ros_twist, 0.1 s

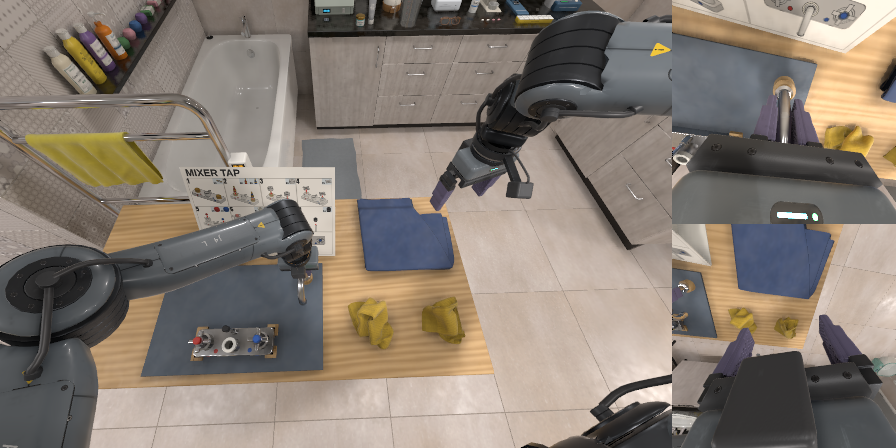R 421 -372 1204, 0 0 -100, 0 -100 0, 94. L 473 -20 949, 3 -1 -100, -32 -95 0, 22. Base. Camera 221 -23 1638, 45 -17 -87, -35 -94 0

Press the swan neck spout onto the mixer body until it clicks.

right_twist: {linear: {x: 0.000, y: 0.000, z: 0.000}, angular: {x: 0.00, y: 0.00, z: 0.00}}
right_gripper: {position: 0.094}
left_twist: {linear: {x: 0.001, y: -0.001, z: 0.043}, angular: {x: 0.00, y: 0.00, z: 0.00}}
left_gripper: {position: 0.000}
cmd_vel: {linear: {x: 0.000, y: 0.000}, angular: {z: 0.00}}
